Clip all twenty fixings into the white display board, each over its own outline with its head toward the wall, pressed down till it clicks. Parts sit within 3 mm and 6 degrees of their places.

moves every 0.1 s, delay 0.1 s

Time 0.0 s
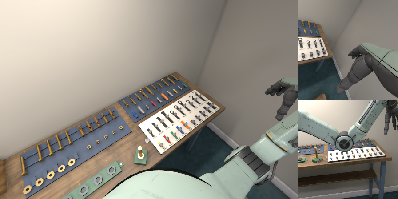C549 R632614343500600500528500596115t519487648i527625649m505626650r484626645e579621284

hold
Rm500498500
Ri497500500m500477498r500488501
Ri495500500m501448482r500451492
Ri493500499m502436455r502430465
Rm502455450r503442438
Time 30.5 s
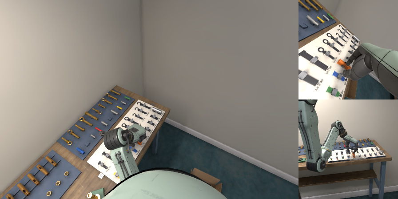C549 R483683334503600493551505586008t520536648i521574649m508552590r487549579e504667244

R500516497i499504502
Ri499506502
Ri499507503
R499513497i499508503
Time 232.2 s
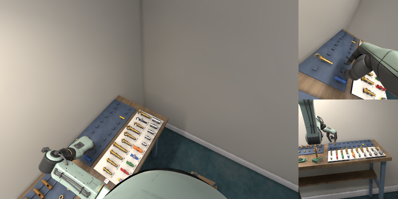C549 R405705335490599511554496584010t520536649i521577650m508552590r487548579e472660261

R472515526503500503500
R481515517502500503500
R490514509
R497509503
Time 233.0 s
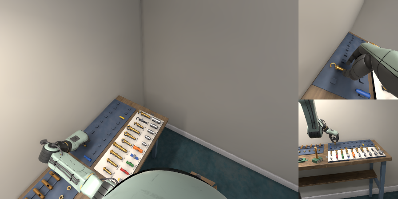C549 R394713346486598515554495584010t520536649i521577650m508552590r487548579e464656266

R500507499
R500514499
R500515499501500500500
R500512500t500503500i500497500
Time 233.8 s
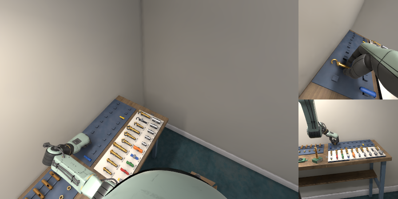C549 R394720346486598516554495584001t520542649i522571651m508552590r487548579e463656266

Rt500501499i500498499
Rt500507497i501492497m500500498r500500499
Rt501514495i502486495m500499496r500500496
Rt502519493i503482493
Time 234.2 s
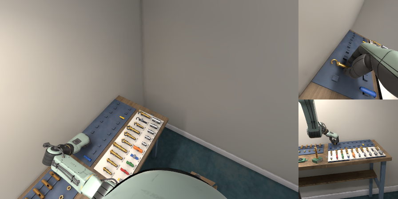C549 R394720346486598515554495584000t520543648i522569650m508552588r487548578e464656266

Rt502518494m500500496r500500496
Rm500500496r500500497
R501498500m500500496r500500497
R506489502m500500496r500501497
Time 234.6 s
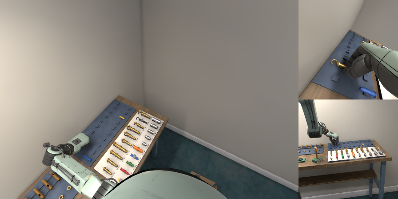C549 R394720346486598515554495584000t520544648i522568650m508552583r487548573e464656266

R513479506
R528474513m500500496r500501497
R543475520
R551480523500500501500m500501497r500501497
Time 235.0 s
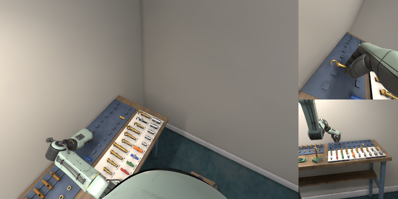C549 R406710351485598515554495584000t519544648i522568650m508552578r487550570e472660265

R553485524
R554490524501500500500
R553493524m500501499r500501499
R554495524501501500500
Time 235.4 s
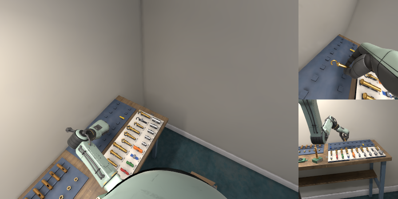C549 R430704362484598515554495584000t519544648i522568650m508553577r487551568e485663263

R554496524501501501500
R554497525
R554499525501500500500
R554501525
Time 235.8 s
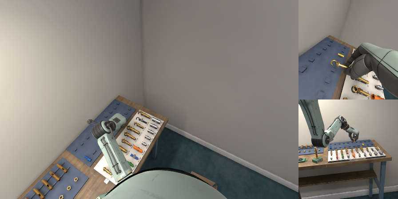C549 R454703373483597516554496584000t519544648i522568650m508554576r487551567e493665262

R554503524
R554505524501500500500
R553507524
R548509522502501500500
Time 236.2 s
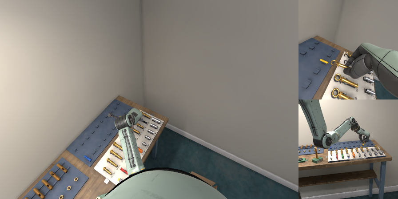C549 R478705383482597516554496584000t519544648i522568650m508554576r487551567e498665264

R541513518
R528515513501501500500
R515514508
R506508503
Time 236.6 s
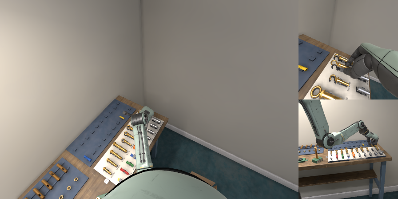C549 R491711389482597517554495584000t519544648i522568650m508554576r487551567e501664267

R501503500
hold
hold
hold
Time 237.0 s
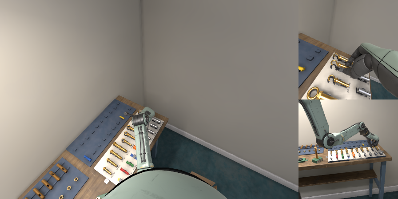C549 R492712390482597518555495584000t519544648i522568650m508554576r487551567e501665267

R500506500500502500500
R500512500500504500500t504517494i503484494
R500513500500504500500t503515495i502485495
R500509500i502486495
R501505500t503514496
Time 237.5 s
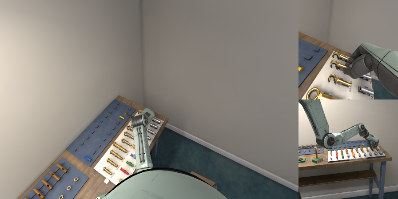C549 R492717390483597518558495581000t520544648i522569650m508554576r487551567e500664267

R501502499t502510497i502490497
R501501499t501503499i501497499
Rt500500499i500501500
Rt500499500
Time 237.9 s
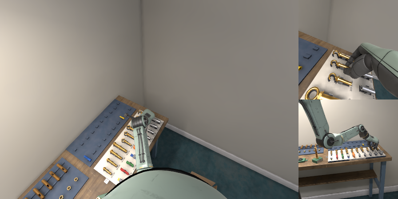C549 R492718389483597518558495581000t520543648i522569650m508554576r487551567e500664267

Ri499501500
Rt500499500
Rt500498500i499503500
Rt500496500i499504500
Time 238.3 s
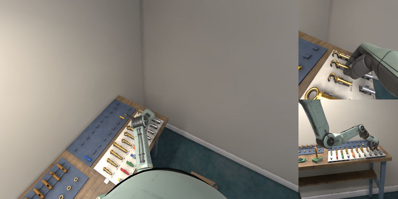C549 R492718389483597518558495581002t520541648i521571651m508554576r487551567e500664267

Rt500497500m500500501r500499501
Ri500502500m500498504r500498506
Rm500497507r500497508
Rm500500506r500498508
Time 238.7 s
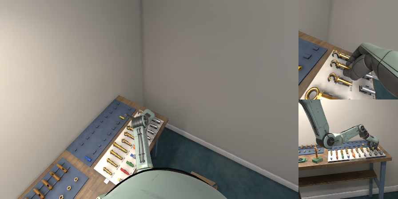C549 R492718389483597518558495581007t519538648i521575651m508553579r487549571e500664267

Rm500500505r500500506
Rr500500504
Rm500500503
R500498500m500500503
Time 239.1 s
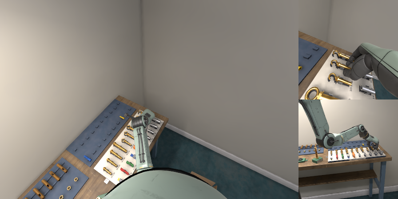C549 R492718389483597518558495581006t519538648i521575651m508552585r487548579e500664267

R499490500497498497500r500500501
R496482500493496492500m499500503
R487485498490495488500
R480494494488494486500
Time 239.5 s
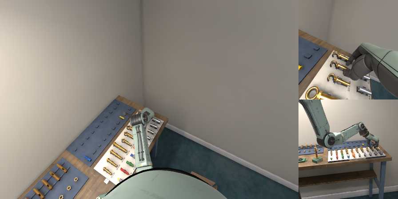C549 R491713389490599511555496583006t519538648i521575651m508552589r487548580e498663271

R485500495492496490500
R495504499
R501509499
R502511499
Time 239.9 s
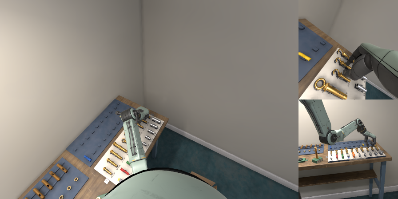C549 R487714387501600502551497586006t519538648i521574650m507552589r487548580e496662274

R502514499
R502517498
R501518498i499504501
hold
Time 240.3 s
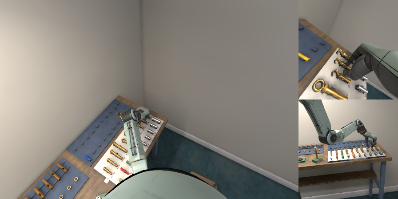C549 R487714389501600505551495586005t519538648i522571649m507552589r487548580e496662275

Ri499507501
Ri498508502
R500514496
R500501496i498509503
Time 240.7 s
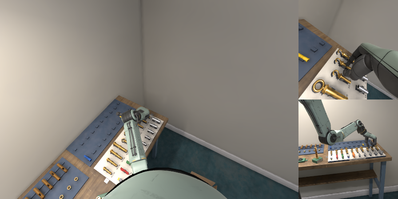C549 R487714389501600505551495586005t519538648i522571648m507552590r487548580e496662275

R498488498496500500500t500499500i498510503
R486480504496501497500i498508502
R470479509496501494500i500500499
R459488511495501491500i501496499
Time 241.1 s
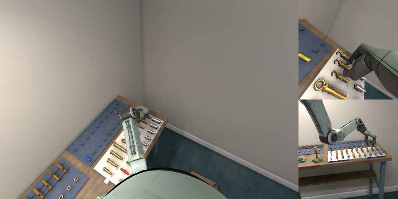C549 R483708388504600500551497586010t519537648i520581652m507552590r487548580e492660279

R454496513495502489500
R456502513495502490500i500498500
R464505511496501492500
R470506508497501494500
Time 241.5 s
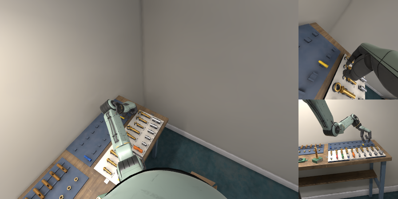C549 R465708393519598493553496585008t519537648i521576650m507552589r487548580e479650293

R474507506497501495500
R480511505498501496500
R486514504499501497500
R493509503
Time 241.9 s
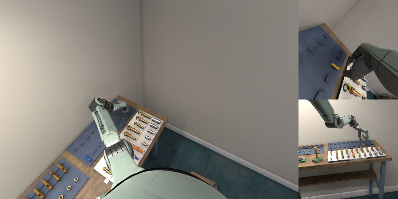C549 R455712396527596488554495584008t519537648i521576650m507552589r487548580e469640303

hold
R501500499
hold
hold
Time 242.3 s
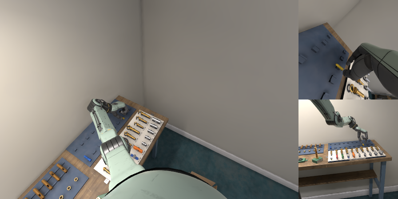C549 R454713396527595488554495584008t519537648i521576650m507552589r487548580e468639303

hold
R500508500
R500515500
R500515500499500500500
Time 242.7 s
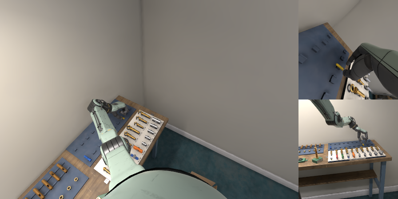C549 R454716396527595488554495584008t519537648i521576650m507552589r487548580e467638304

R500511500i500497500
R500508500t500504500i501494500
R500504500i501494500
Rt500504500i501493499
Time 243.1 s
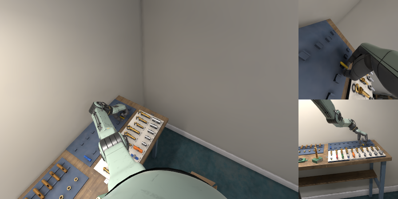C549 R454720396527595487554495584004t519539648i521572651m507552589r487548580e466636306

Rt500504500i501494500
Ri500499499
Rt500504500
Rt500502499i500494498
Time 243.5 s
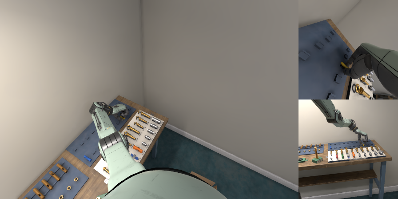C549 R454720396527595488554495584000t519542649i522569651m507552589r487548580e466636306

Rt501506498i502488497m501500497r500501497
Rt501510496i502484495m501500496r500500496
Rt501511496m500500496
Rt501508498i501491498m500500496r500500497
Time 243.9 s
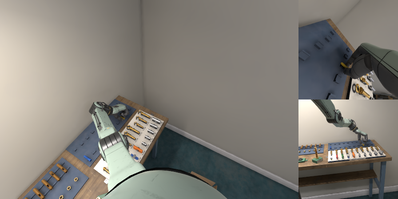C549 R454720396527595488554495584000t519543648i522567650m508552586r487549577e466636306

R499495500t501504499i501495499m500500496r500500497e500495500
R500487500m500500496r500500497e500487499
R500480500i501494498m500500496r500501497e501482499
R501479500t501505499m500501497r500501497e501481499
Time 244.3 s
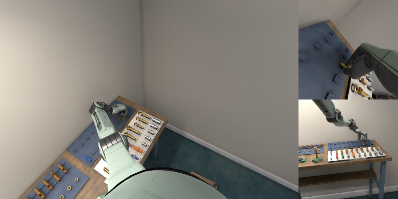C549 R454720396527595488554495584000t519542648i522567651m508552581r487549573e467635306

R500483500e500480500
R500490500e499485501
R500497500e500494500
Re501500499
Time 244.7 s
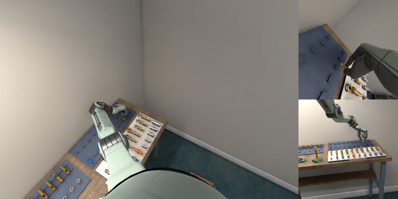C549 R454720396527595488554495584000t519542649i522566650m508553579r487549571e466636306

hold
hold
R500499499500499500500
R500497496500496500500
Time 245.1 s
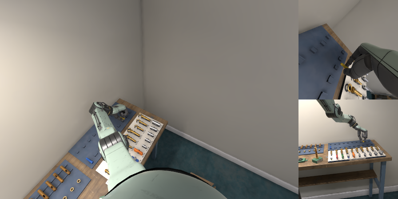C549 R454720396527595488554495584000t519542649i522566650m508553579r487549571e467636306

R500494492500492500500
R501492488500491500500t502507498r500501499
R501493485500489500500t502509498i501493498m500500499
R501495483500486500500t502510497i501492497m500501498r500501498
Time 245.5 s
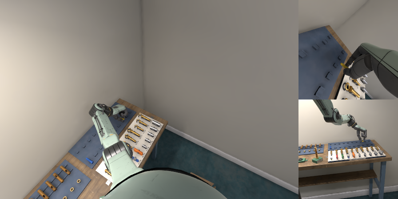C549 R454717393528595491544495590000t519542648i522566650m508553579r487550570e472647295

R501496481500484500500t502510497i502490497r500501498
R501496480500483500500t502511497i502488496m500500498
R502497476500480500500t502512496
R502497472500476500500m500500499
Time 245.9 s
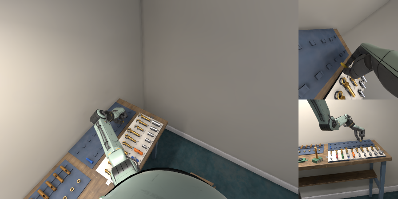C549 R454715384530595499520495598000t520543648i522566651m508554577r487551568e482658279

R503497468500473500500
R503498465500471500500
R503498464500469500500
R503499465500470501500
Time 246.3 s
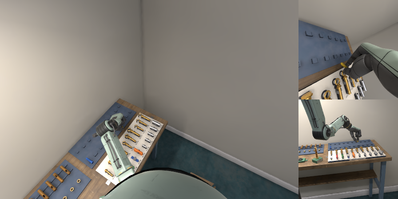C549 R455714371528595511478495597000t520543648i522566651m508554576r487551568e495666259

R503500467499471501500
R503500469499472500500
R503500470499473500500
R502501469499474501500
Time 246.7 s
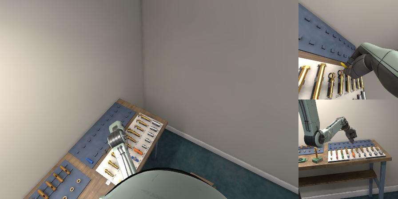C549 R455713356521595522438495578000t520543648i522566651m508554576r487551568e504667244

R502501470499474501500
R503501471499473500500
R503502470499473500500
R503502469499472501500
